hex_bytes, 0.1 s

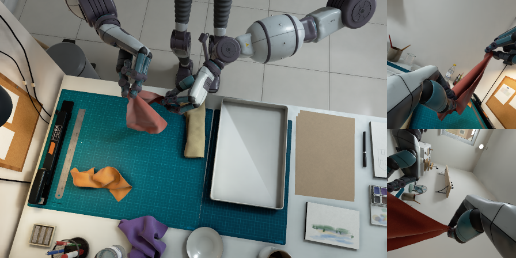R -158 670 305, -8 23 -97, 90 -40 -17, 0, tips 19 50 153, 25 68 155, 9 56 78. L -80 864 354, -89 41 -20, -13 19 97, 0, tips 19 -48 154, 30 -61 154, 6 -59 153. Base. Camera 1038, 1 96 29, 100 -1 0

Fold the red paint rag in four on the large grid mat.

7F47C77EE86A84C872FFF80080080080080080080080080080C8047ED8007AB7FDFFF800800800800800800800800800800800800
